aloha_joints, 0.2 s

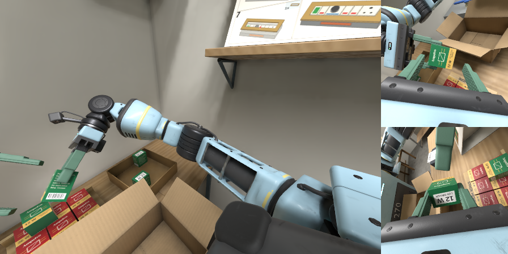R joints 113 18 -63 57 129 -96 -37, 563 -34 228, -42 72 -55, 86 13 -49, 53. L joints 119 12 -74 40 -36 101 -126, 576 27 244, -51 -75 -43, -45 65 -61, 84. Torso joints 389. Base. Camera 181 -69 473, 59 -68 -44, -75 -66 0
[2.072, 0.212, -1.287, 0.702, -0.636, 1.764, -2.192, 0.76, 1.980, 0.314, -1.107, 0.993, 2.243, -1.678, -0.638, 0.49, 0.389, 0.000, 0.000, 0.000]

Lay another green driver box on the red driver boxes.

[2.056, 0.214, -1.288, 0.788, -0.646, 1.697, -2.152, 0.76, 1.980, 0.314, -1.107, 0.994, 2.243, -1.678, -0.637, 0.41, 0.389, 0.000, 0.000, 0.000]
